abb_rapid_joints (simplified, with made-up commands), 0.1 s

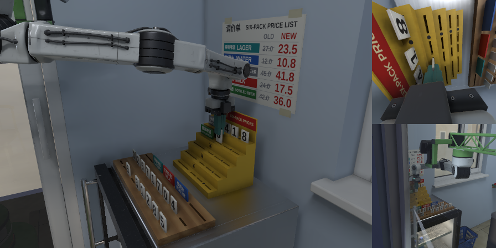R joints 24 86 -103 49 -85 77 -68, 963 48 172, 0 0 -100, -100 -6 0, 4. Torso joints 578. Base. Camera 490 -752 492, 37 88 -30, 92 -40 -1
MoveAbsJ [23.8,85.8,-102.8,49.3,-84.7,77.3,-68.3], v10, fine, tool0;
g_MoveTo 3.8;
Set_torso [578.2];
Set_base [0.0,0.0,0.0];

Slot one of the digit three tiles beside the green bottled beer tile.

MoveAbsJ [23.8,85.2,-102.6,48.8,-84.4,77.1,-68.9], v30, fine, tool0;
g_MoveTo 0.0;
Set_base [0.1,0.1,0.0];
